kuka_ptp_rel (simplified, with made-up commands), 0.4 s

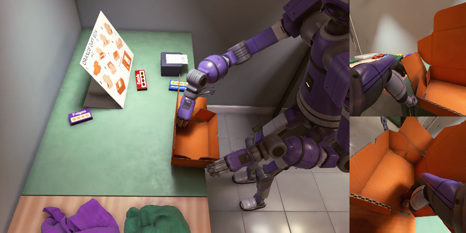R joints 58 17 -47 77 48 -60 -28, 537 -15 821, 8 -8 -99, 47 88 -3, 0, tips 15 39 124, 19 52 125, 4 48 121, -11 45 119. L joints 2 18 0 124 -5 -41 57, 457 239 892, 56 -27 -79, -77 -52 -37, 70, tips 15 -5 124, 19 -91 125, 4 -90 125, -13 -90 122. Torso joints 478. Base. Camera 729 719 1773, -12 -63 -77, -99 12 6

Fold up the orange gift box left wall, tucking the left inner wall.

R: PTP_REL {A1 1.61, A2 -1.13, A3 0.58, A4 -3.75, A5 3.11, A6 -1.93, A7 -1.39}
R: GRIP(0.5)
L: PTP_REL {A1 -0.06, A2 0.77, A3 0.51, A4 -0.28, A5 0.88, A6 0.34, A7 0.06}
L: GRIP(69.9)
L: SET_thumb({thumb_x -0.2, thumb_y 1.4, thumb_z 0.0})
